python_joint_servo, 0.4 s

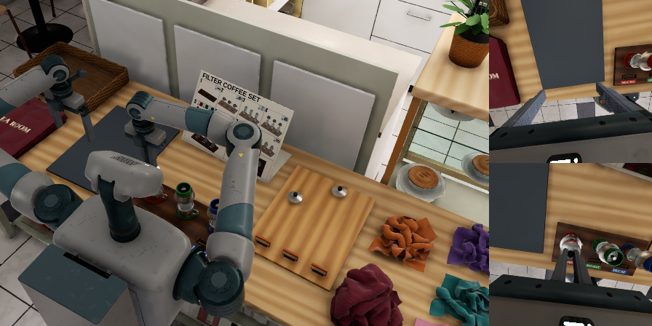R joints 99 -16 -88 83 -82 91 -81, 451 251 191, 0 0 -100, 0 -100 0, 15. L joints 108 87 -89 114 99 -107 29, 423 543 236, 0 0 -100, 0 -100 0, 128. Torso joints 644. Base. Camera -389 -498 1381, 62 29 -73, 46 -89 3
right.servo_j([1.726, -0.280, -1.534, 1.443, -1.423, 1.583, -1.416])
right.gripper.move(0.015)
left.servo_j([1.878, 1.520, -1.551, 1.998, 1.723, -1.860, 0.502])
left.gripper.move(0.128)
torso.move(0.644)
base.move(0.000, 0.000, 0.000)

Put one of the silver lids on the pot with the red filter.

right.servo_j([1.708, -0.278, -1.551, 1.452, -1.439, 1.567, -1.412])
right.gripper.move(0.011)
